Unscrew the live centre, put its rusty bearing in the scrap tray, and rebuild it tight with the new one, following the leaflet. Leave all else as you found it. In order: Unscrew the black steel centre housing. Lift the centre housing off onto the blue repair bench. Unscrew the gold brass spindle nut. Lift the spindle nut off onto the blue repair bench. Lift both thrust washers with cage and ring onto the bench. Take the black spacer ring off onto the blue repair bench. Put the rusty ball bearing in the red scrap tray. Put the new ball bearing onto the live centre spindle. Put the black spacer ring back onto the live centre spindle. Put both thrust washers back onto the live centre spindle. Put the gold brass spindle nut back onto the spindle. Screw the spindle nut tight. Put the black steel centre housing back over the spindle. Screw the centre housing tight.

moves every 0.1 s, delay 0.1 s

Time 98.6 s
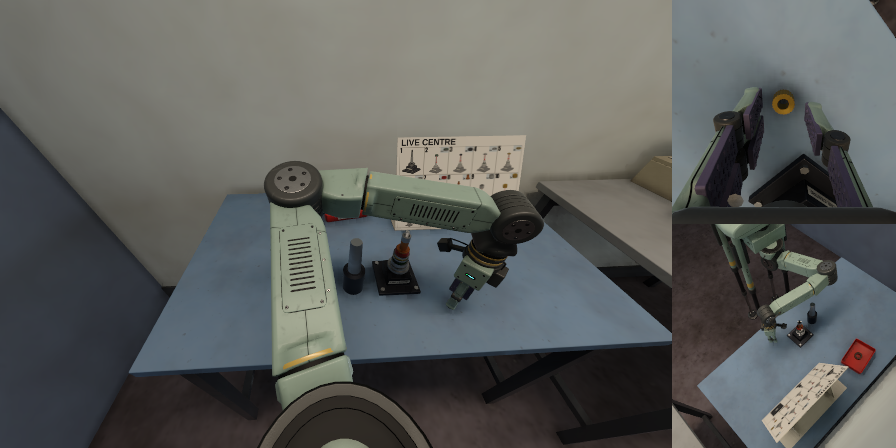C541 R571622323500600500430500429037e482557332

R500506500
R500513500e500510503
R500515500
R500513500
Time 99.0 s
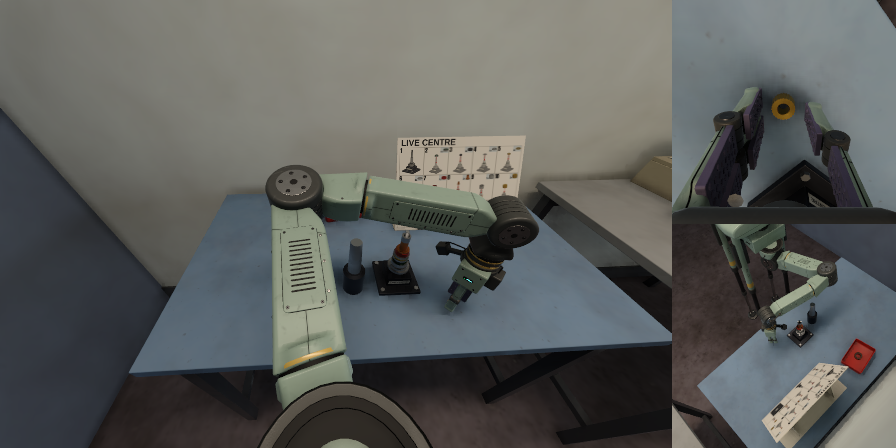C541 R571626323500600500430500429037e482559333

hold
hold
R500500500
R500500500500500500463
R500501500
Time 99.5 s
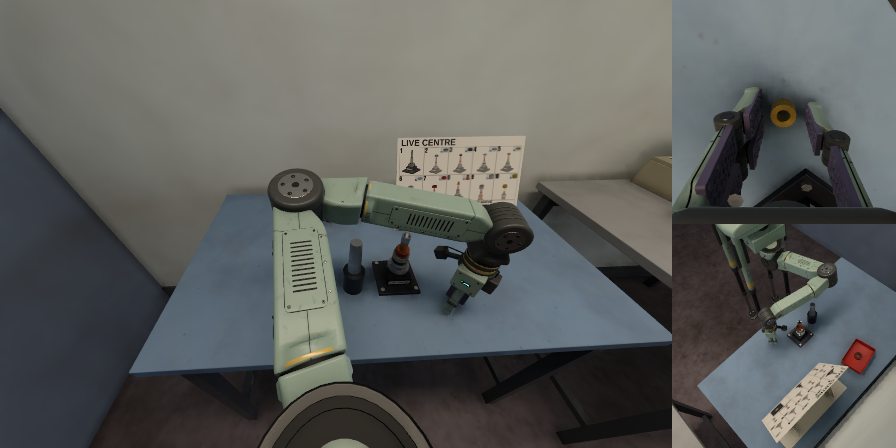C541 R571628323500600500430500429037e482561334

hold
hold
hold
hold
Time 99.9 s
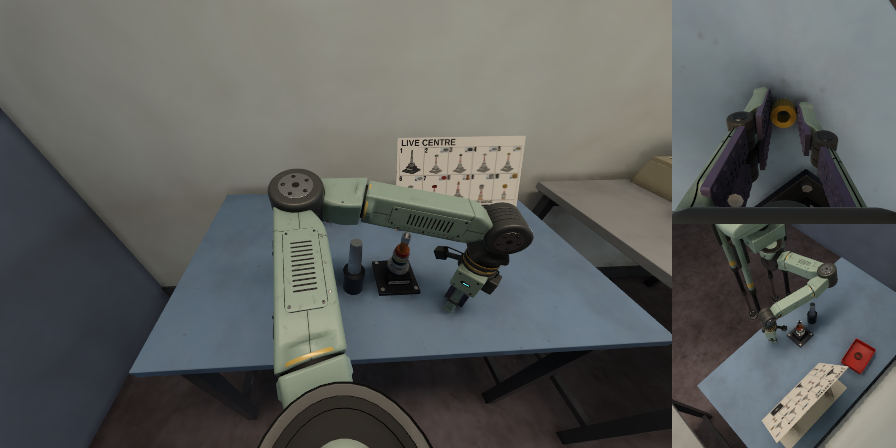C541 R571628323500600500430500429021e482561334

hold
hold
hold
hold
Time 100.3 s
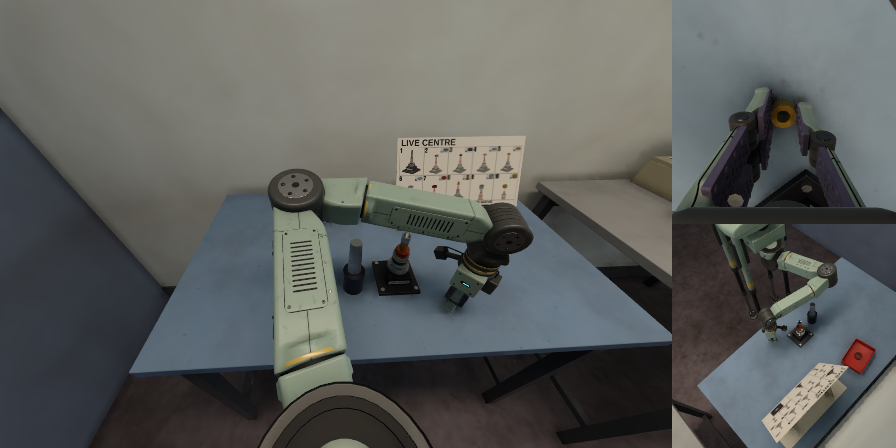C541 R571628323500600500430500429020e482561334

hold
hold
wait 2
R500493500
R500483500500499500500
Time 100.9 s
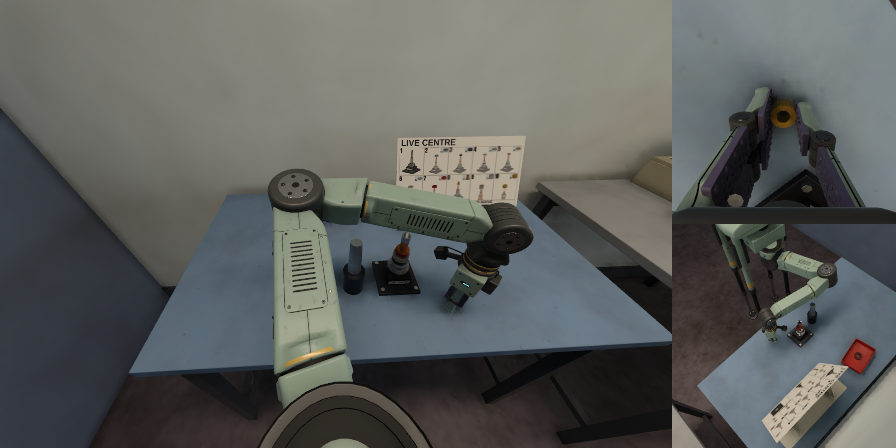C541 R571628323500600500430500429020e482561334

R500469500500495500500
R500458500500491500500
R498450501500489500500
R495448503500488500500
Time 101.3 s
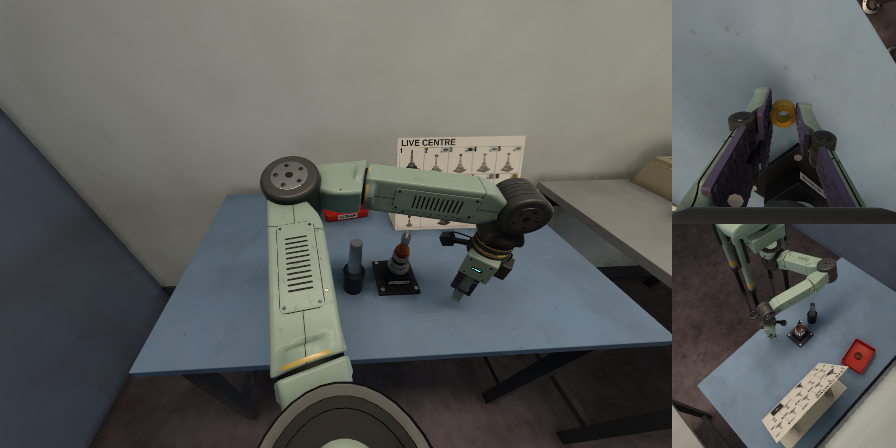C541 R571614323500600500436500423021e481555332

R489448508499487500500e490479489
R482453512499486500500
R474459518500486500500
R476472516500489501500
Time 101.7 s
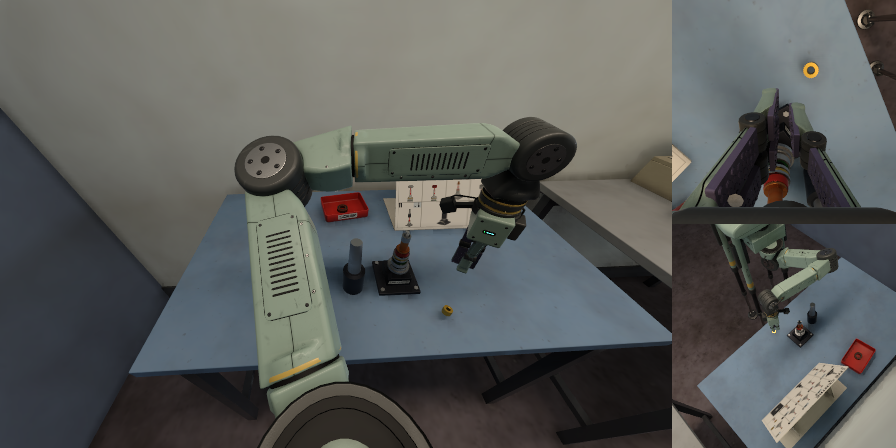C541 R567594326501600500451500413009e477545327

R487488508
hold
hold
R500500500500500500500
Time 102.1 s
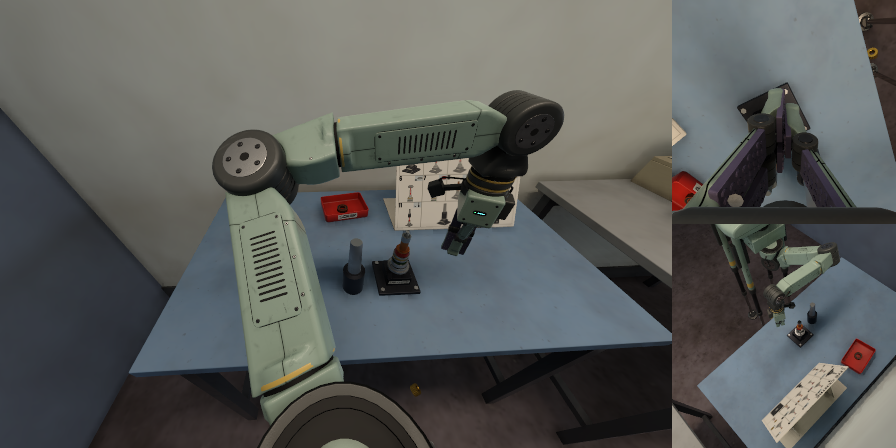C541 R561587330500600500459500409000e472541323

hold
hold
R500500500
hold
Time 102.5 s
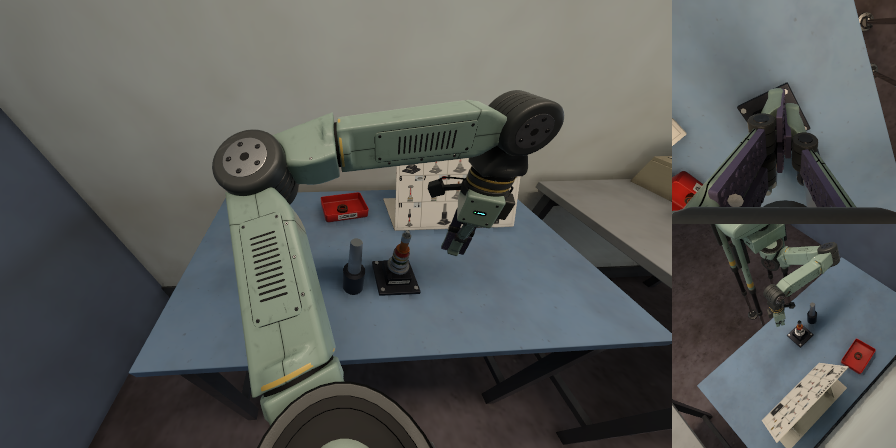C541 R561587330500600500459500409000e472541323

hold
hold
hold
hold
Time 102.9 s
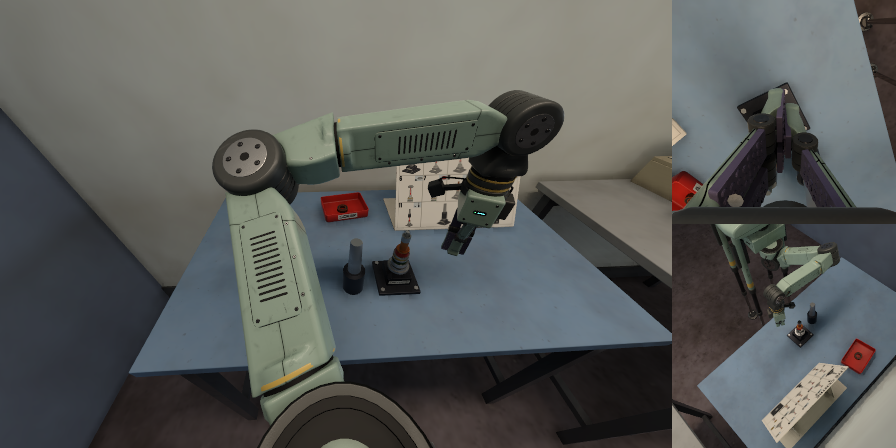C541 R561587330500600500459500409000e472541323

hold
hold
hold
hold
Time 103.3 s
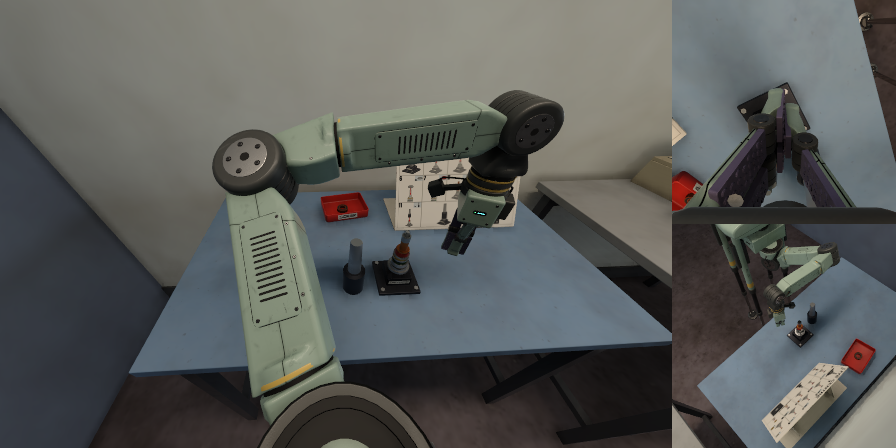C541 R561587330500600500459500409000e472541323

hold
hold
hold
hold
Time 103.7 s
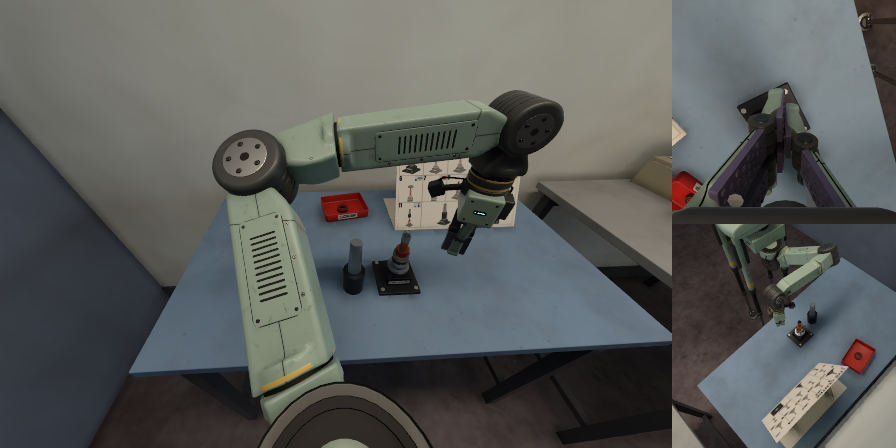C541 R561587330500600500459500409000e472541323

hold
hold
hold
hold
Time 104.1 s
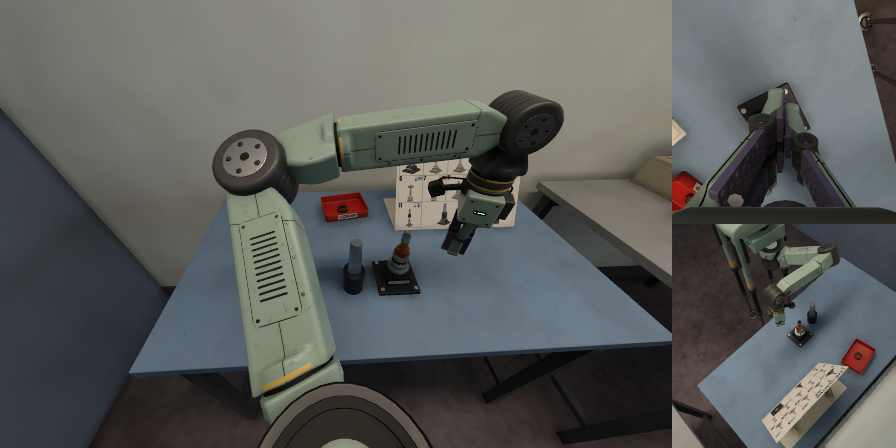C541 R561587330500600500459500409000e472541323

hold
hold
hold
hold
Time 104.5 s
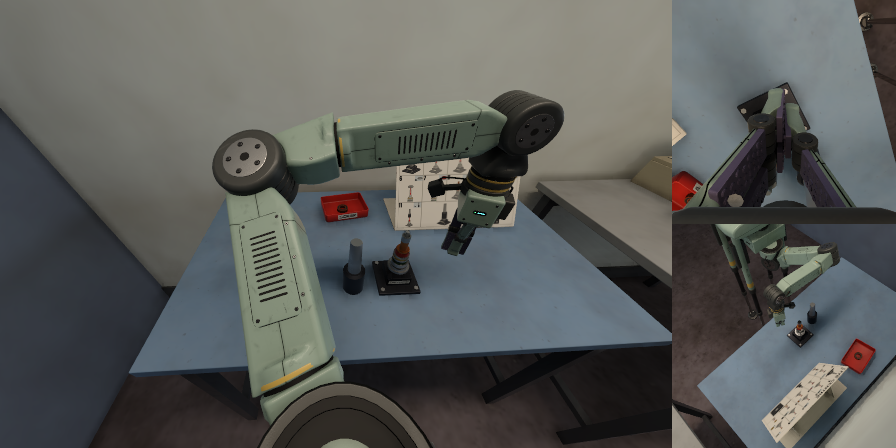C541 R561587330500600500459500409000e472541323

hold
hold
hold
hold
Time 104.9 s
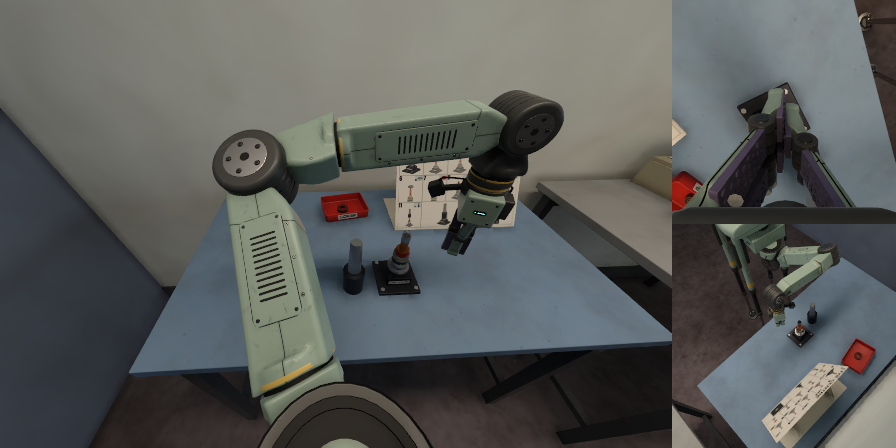C541 R561587330500600500459500409000e472541323

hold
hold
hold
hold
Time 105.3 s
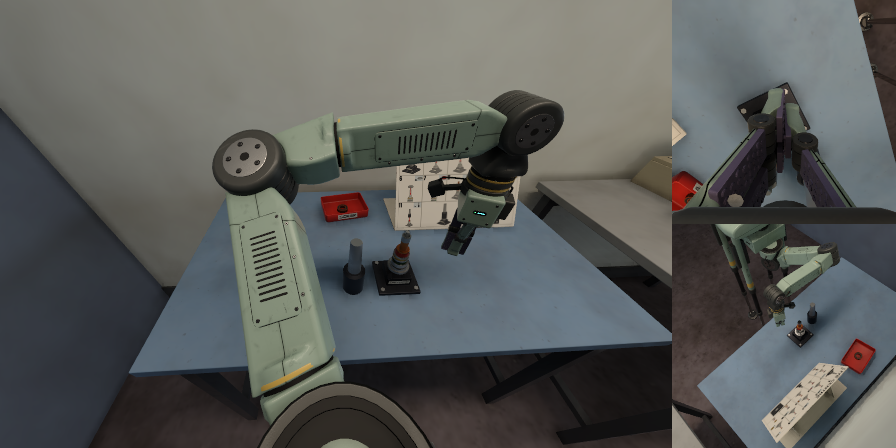C541 R561587330500600500459500409000e472541323

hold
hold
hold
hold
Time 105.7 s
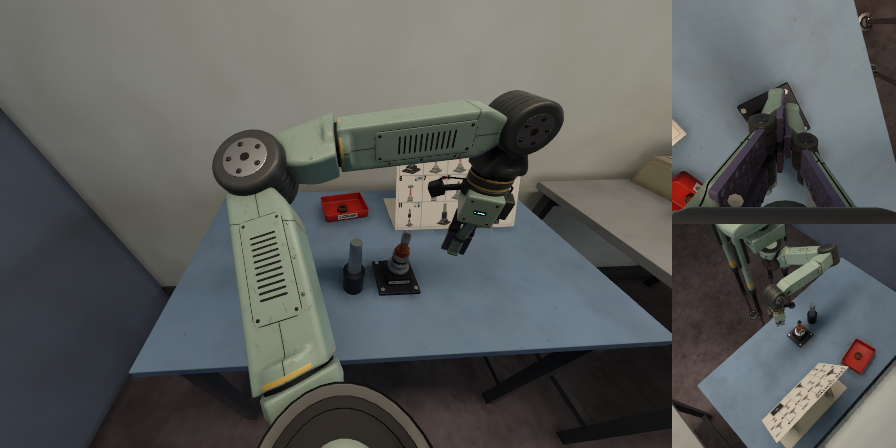C541 R561587330500600500459500409000e472541323

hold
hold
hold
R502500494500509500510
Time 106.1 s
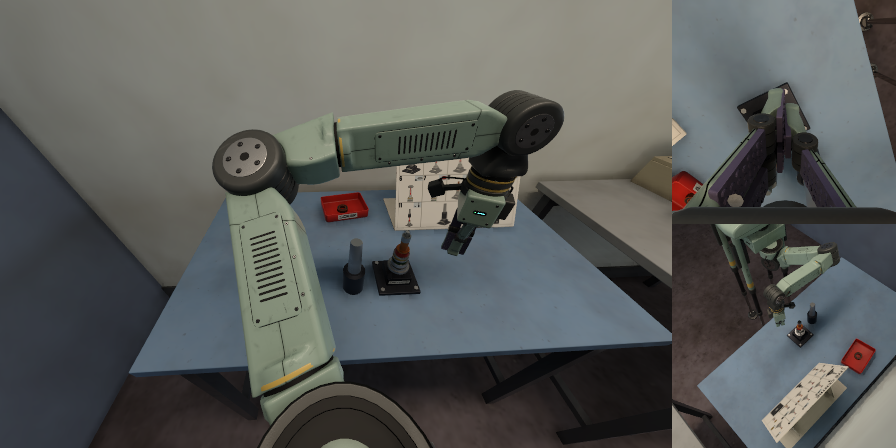C541 R561587330500600500459500409000e472541323

R505500486500520500535
R508500474500535501500
R511500465500547500540e516515512
R513500461500554500540e521519515
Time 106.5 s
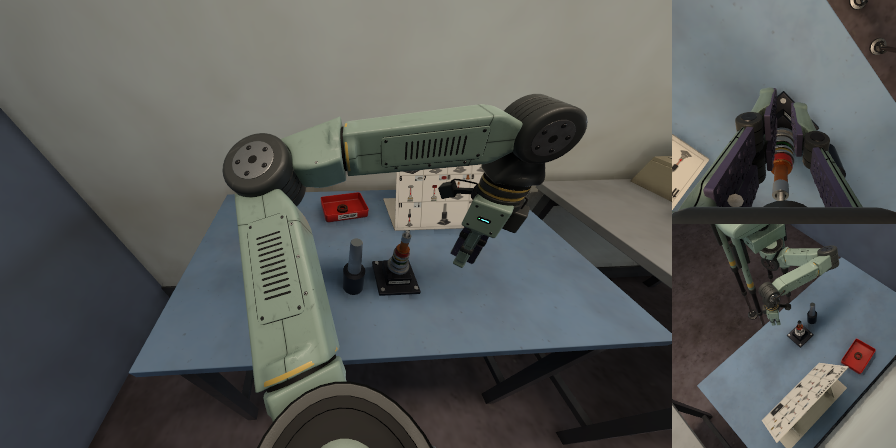C541 R563587322500600500428500430017e474543325

R513500461500555500540e526517514
R513500461500555500540e529516513
R513500459500556500540e527503506
R512501461499554501540e526499504
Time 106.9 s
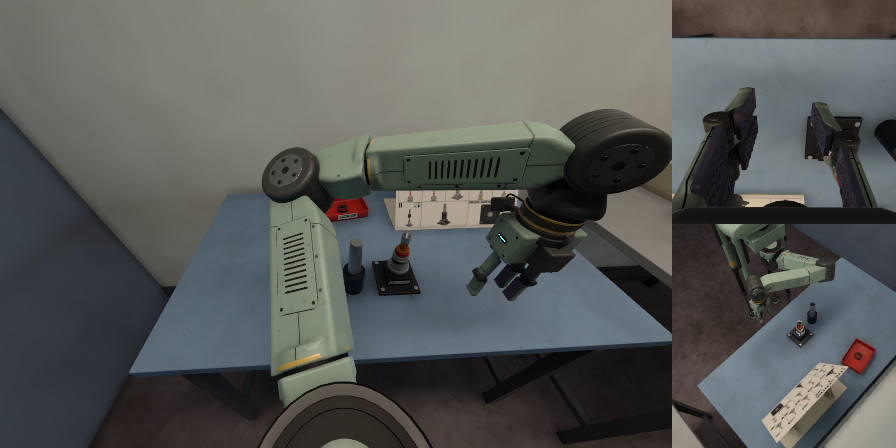C541 R569587305500600501400500505053e484551331

R511500463499551501540e530503505
R510500471499541500540e522497501
R507500481500527500540e511492498
R503500490500513500536e505494498
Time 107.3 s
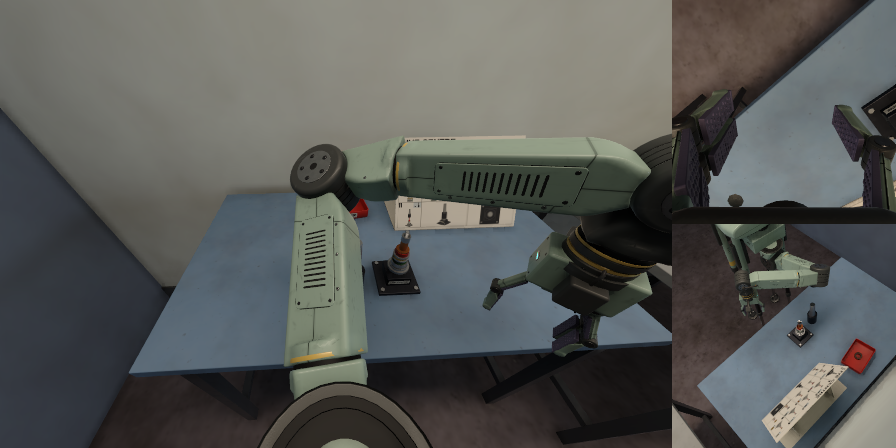C541 R573587291500600501425499566088e495550332

Re501499500
hold
hold
hold
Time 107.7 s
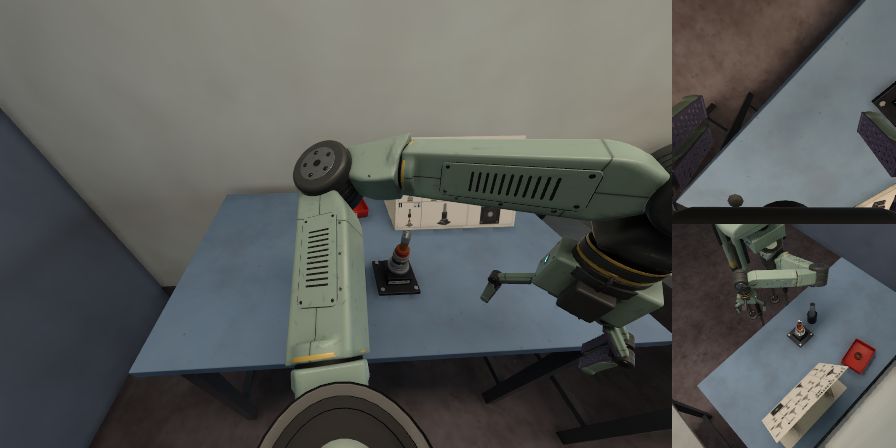C541 R573587289500600500430499571118e497548331

B494500500
B484500500
B473500500
B462500500
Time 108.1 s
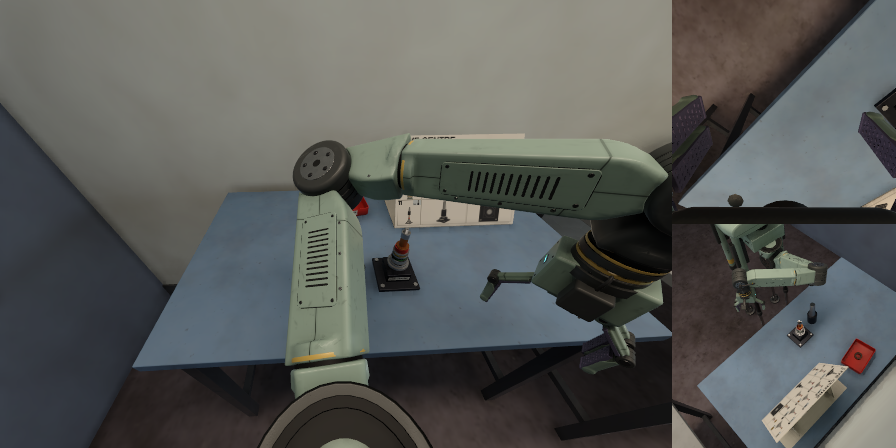C541 R573587289500600500430500571120e497548332

B453500500
B445500501
B439500501
B434500500
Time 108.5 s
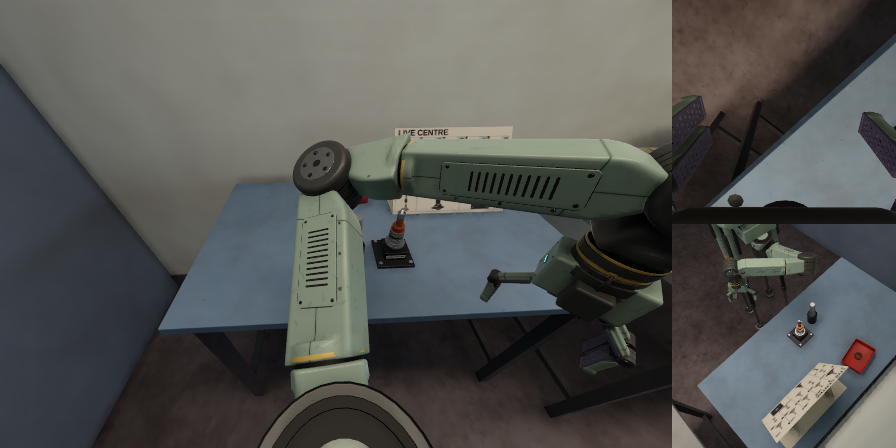C541 R573587289500600500430500571120e497548335

B433500500
B433500500
B434500501
B437500500
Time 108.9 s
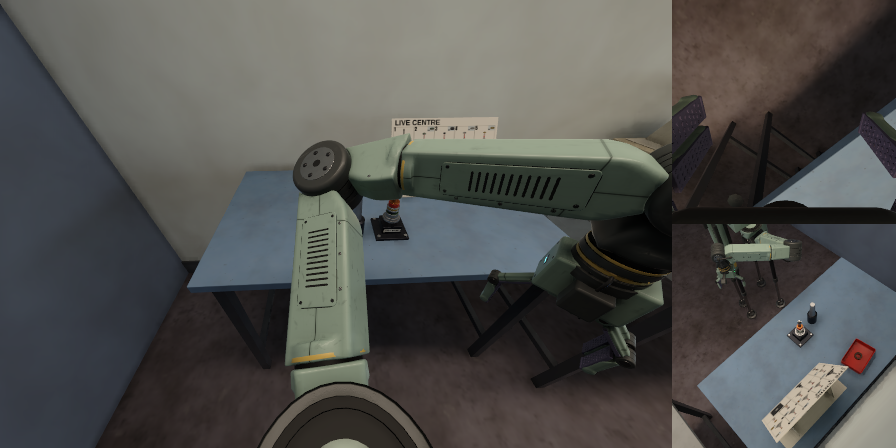C541 R573587289500600500430500571120e497548335

B443500500
B450500500
B460500501
B470500500
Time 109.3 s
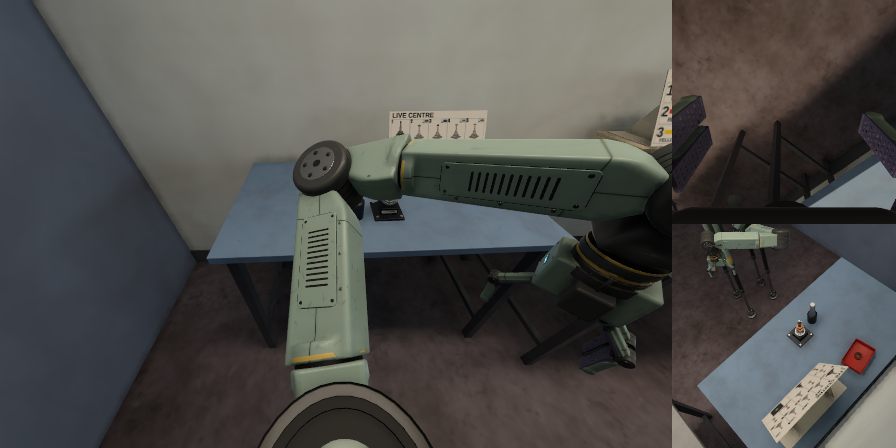C541 R573587289500600501430499571120e497548332

B480500500
hold
hold
hold
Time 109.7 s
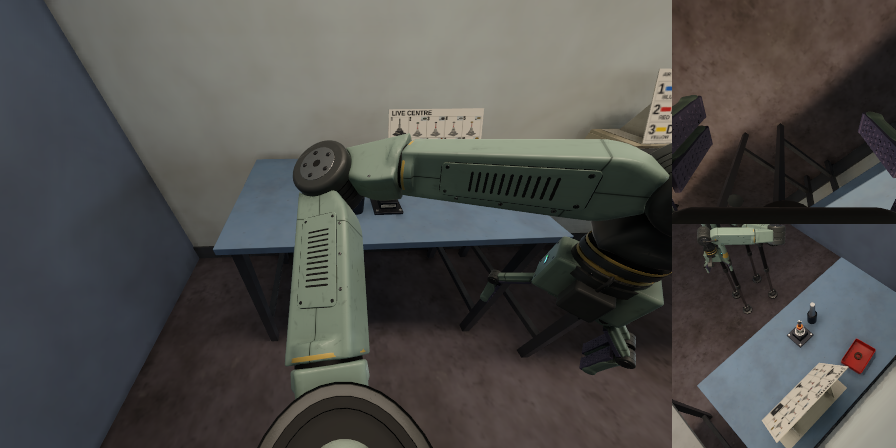C541 R573587290500600501430499571120e497548332

hold
hold
hold
hold
R498501503500508500500
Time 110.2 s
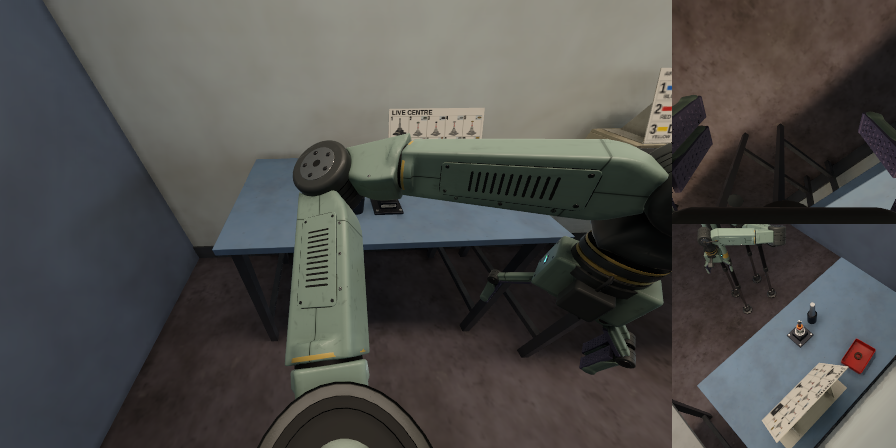C541 R573587289500600500429500571120e497548331

R495503506500518500500e495511504
R490507511499533500500e486511503
R487509516500545500500e477507501
R485509518500550500500e473502498
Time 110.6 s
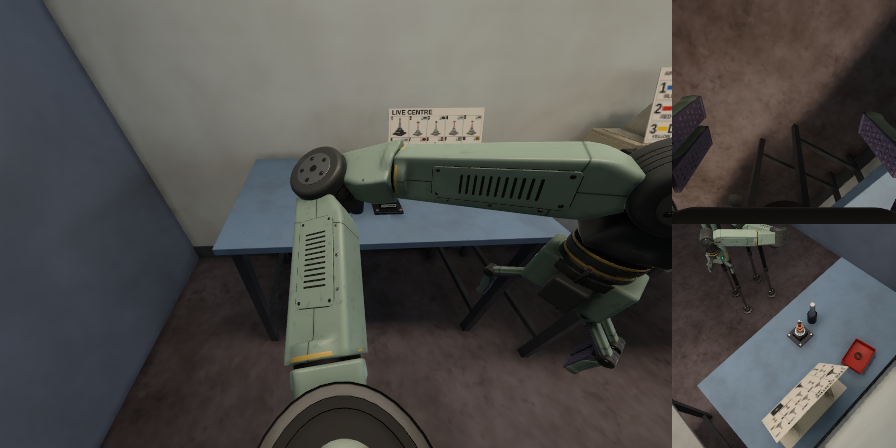C541 R571588292500600500451500587120e494551332

R484510518500553500500e471500496
R484510519500554500500e472502496
R485510518500553500500e474502495
R485510518500552500500e476504495
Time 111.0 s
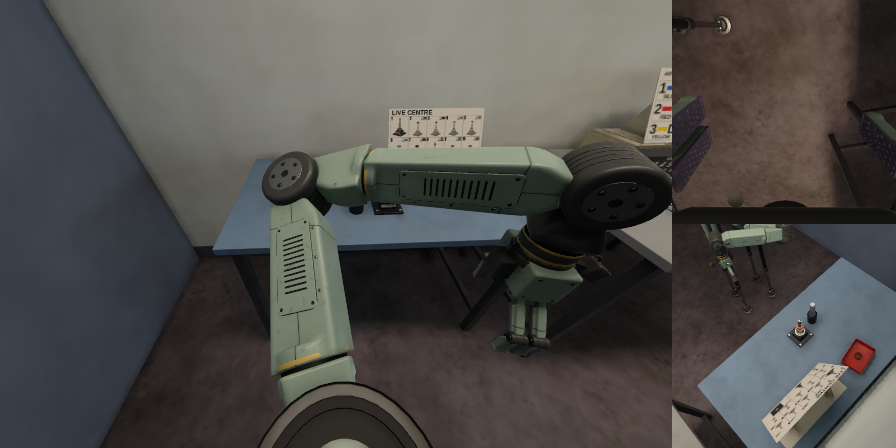C541 R565593300500600500526500597120e483553331

R485509517501550500500e477504495
R489506513500538500500e485507498
R493504509500526500500e490504498
R497503505500512500500e494500498
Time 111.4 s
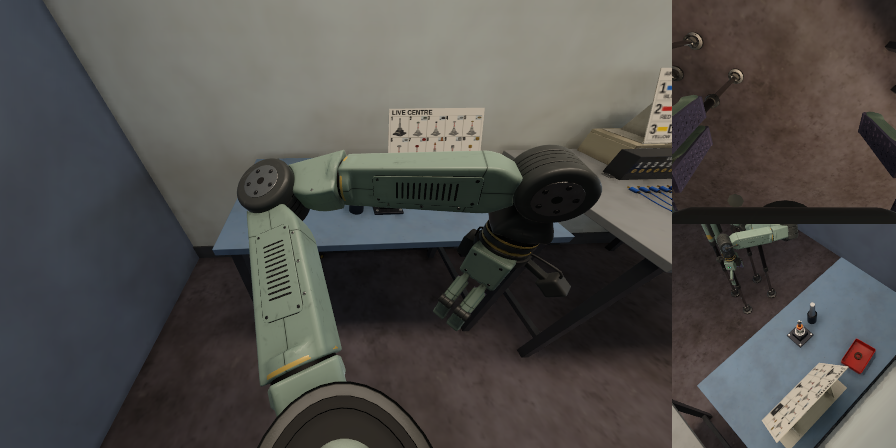C541 R559596307500600500581500558120e474555330

R498501501501504500500
hold
hold
hold
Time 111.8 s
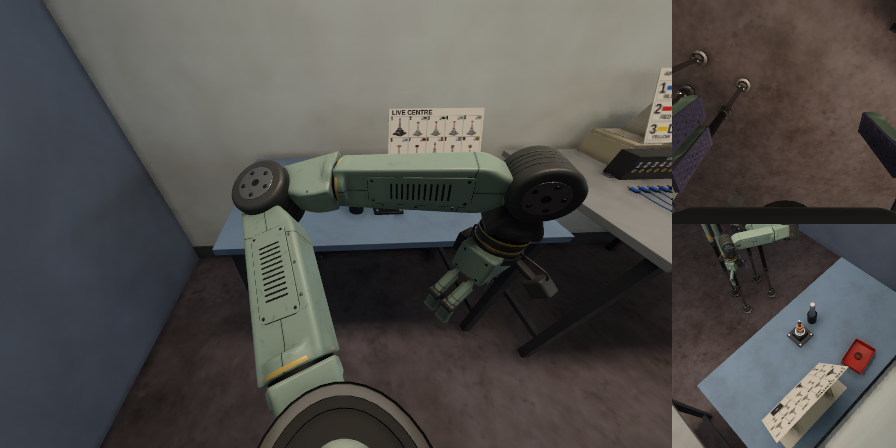C541 R558597308500600500587500548120e472555329

R500502500
R500506500e501506500
R500511500e501511500
R500515500e501515500
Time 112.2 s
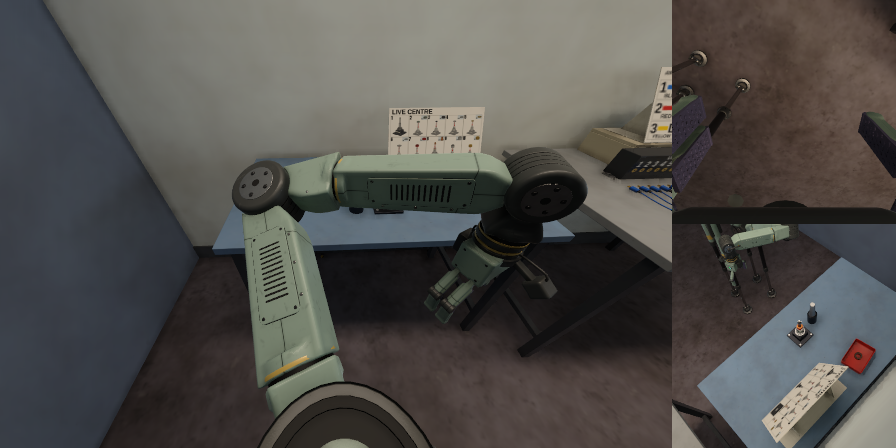C541 R558597308500600500587500549120e472555329

R500518500e500517500
R500523500e500521500
R500525500e500522500
R500523500e500522500
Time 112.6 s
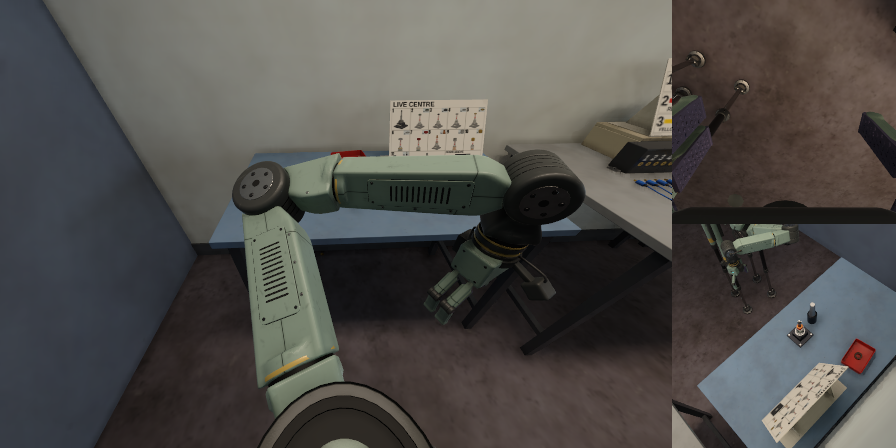C541 R558598308500600500587500549120e472554329

R500522500e500522500
R500521500e501521500
R500519500e501519500
R500518500e501519500
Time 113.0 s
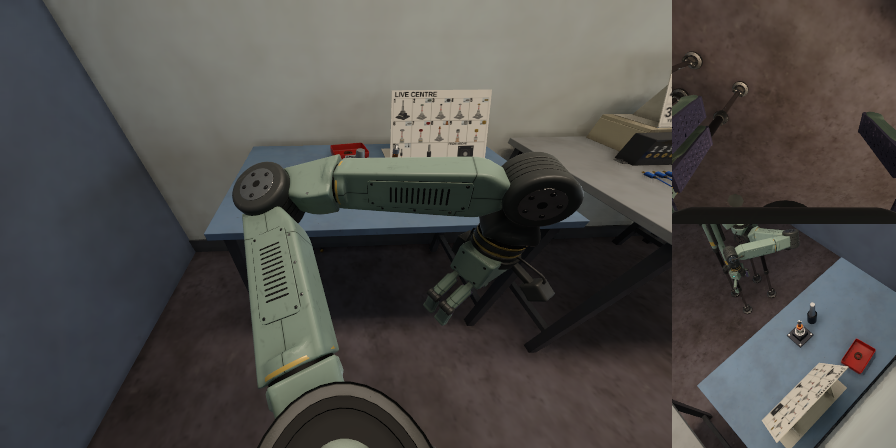C541 R558599308500600500587500549120e472555329

R500519500e500519500
R500520500e500519500
R500518500e500518500
R500517500e501518500
